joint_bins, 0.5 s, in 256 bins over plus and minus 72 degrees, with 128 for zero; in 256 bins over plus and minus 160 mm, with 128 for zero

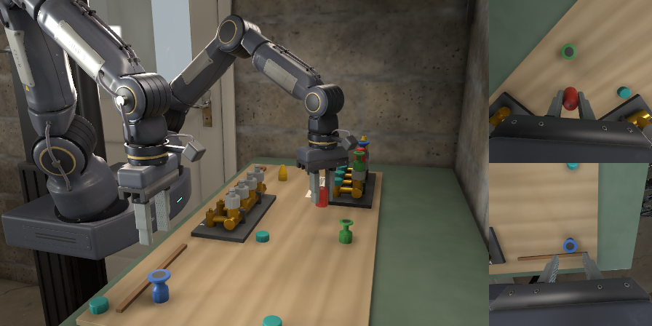R joints -22 8 -41 117 -17 51 -9, 348 -337 145, 0 0 -100, 1 -100 0, 46. L joints -21 56 -2 69 -19 63 -17, 567 35 94, 0 0 -100, -72 -69 0, 27. Torso joints 512. Base. Camera 715 -909 447, -32 91 -27, 94 33 -3

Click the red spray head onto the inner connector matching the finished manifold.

128 128 128 128 128 128 128 107 106 100 117 169 135 119 185 0 128 128 128 128
